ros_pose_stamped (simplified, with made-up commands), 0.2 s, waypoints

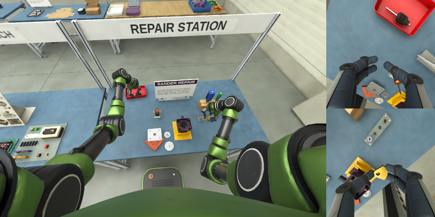R 461 -351 209, -2 -2 -100, -65 -76 3, 21, tips 0 -21 145, 12 18 146, -12 18 146. L 715 183 199, -4 7 -100, 52 -85 -8, 13, tips 0 15 143, 12 -15 145, -12 -15 145. Base. Head -4 58. Camera 104 -6 944, 53 -4 -85, -7 -100 0
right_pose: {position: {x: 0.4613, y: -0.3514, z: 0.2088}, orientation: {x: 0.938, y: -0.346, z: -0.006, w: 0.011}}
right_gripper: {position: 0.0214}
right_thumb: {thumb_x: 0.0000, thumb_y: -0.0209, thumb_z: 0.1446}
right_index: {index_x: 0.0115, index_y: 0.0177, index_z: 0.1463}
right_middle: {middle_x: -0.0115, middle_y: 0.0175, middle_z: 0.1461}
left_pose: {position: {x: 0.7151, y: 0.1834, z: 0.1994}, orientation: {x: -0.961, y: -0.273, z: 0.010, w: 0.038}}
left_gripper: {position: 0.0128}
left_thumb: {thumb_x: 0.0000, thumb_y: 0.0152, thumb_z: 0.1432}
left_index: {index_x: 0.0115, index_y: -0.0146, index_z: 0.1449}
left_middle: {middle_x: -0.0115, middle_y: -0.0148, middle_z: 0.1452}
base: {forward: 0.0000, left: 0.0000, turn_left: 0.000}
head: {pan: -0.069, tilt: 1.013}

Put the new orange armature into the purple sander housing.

right_pose: {position: {x: 0.4679, y: -0.3528, z: 0.1861}, orientation: {x: 0.950, y: -0.311, z: -0.004, w: 0.011}}
right_gripper: {position: 0.0066}
right_thumb: {thumb_x: 0.0000, thumb_y: -0.0047, thumb_z: 0.1386}
right_index: {index_x: 0.0115, index_y: 0.0010, index_z: 0.1396}
right_middle: {middle_x: -0.0115, middle_y: 0.0048, middle_z: 0.1414}
left_pose: {position: {x: 0.6826, y: 0.1260, z: 0.1906}, orientation: {x: -0.985, y: -0.170, z: -0.008, w: 0.043}}
left_gripper: {position: 0.0153}
left_thumb: {thumb_x: 0.0000, thumb_y: 0.0177, thumb_z: 0.1449}
left_index: {index_x: 0.0115, index_y: -0.0168, index_z: 0.1457}
left_middle: {middle_x: -0.0115, middle_y: -0.0169, middle_z: 0.1460}
head: {pan: -0.070, tilt: 1.013}
